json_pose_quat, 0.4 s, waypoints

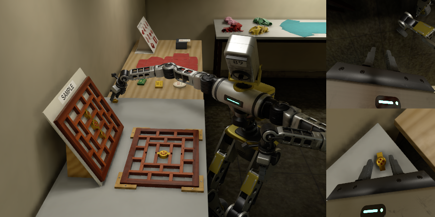R 294 -832 33, 15 -48 -86, -96 -30 0, 46. L 289 321 97, 0 0 -100, -92 -40 0, 29. Base. Camera 1312 917 1028, -56 -68 -48, -77 64 -2
{"right": {"position": [0.294, -0.832, 0.033], "rotation": [0.155, 0.777, -0.573, 0.209], "gripper": 0.046}, "left": {"position": [0.289, 0.321, 0.097], "rotation": [0.001, -0.837, 0.547, -0.001], "gripper": 0.029}, "base": [0.000, 0.000, 0.000]}

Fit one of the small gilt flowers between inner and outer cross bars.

{"right": {"position": [0.294, -0.832, 0.020]}}
